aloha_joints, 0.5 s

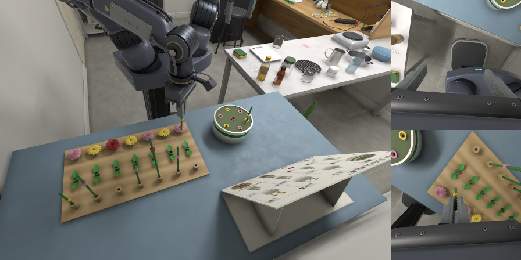R joints 24 36 41 92 -45 72 2, 494 -213 195, 0 0 -100, 50 -87 0, 5. L joints -32 -8 -6 110 -19 87 28, 297 192 351, 0 0 -100, 0 -100 0, 110. Torso joints 576. Camera 863 -456 632, -49 41 -76, 59 81 6
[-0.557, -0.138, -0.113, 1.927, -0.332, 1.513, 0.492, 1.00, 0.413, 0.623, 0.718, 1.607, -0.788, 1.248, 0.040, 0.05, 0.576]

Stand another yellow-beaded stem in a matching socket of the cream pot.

[-0.557, -0.139, -0.113, 1.927, -0.331, 1.514, 0.492, 1.00, 0.111, 0.746, 0.717, 1.543, -0.803, 1.306, 0.323, 0.00, 0.575]
